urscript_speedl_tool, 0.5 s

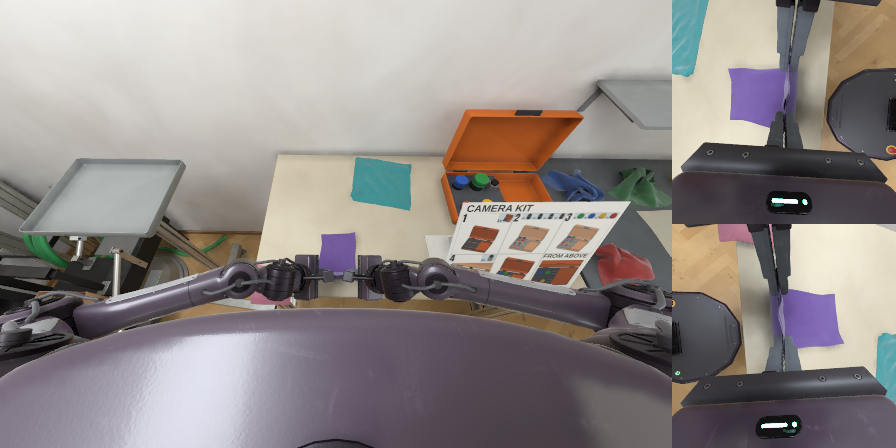R 48 655 202, -40 85 35, 2 -37 93, 2. L -36 653 203, 41 85 34, -1 37 -93, 2. Base. Head 0 60. Camera 727, 0 87 50, 100 0 0

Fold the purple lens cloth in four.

speedl(in_tool([-0.001, 0.064, -0.002, 0.44, 0.00, 0.19]), a=5) # right
rq_move(255) # right
speedl(in_tool([0.000, -0.063, -0.001, -0.44, -0.02, -0.19]), a=5) # left
rq_move(254) # left
set_base([0.000, 0.000, 0.000])
set_head([0.00, 0.00])
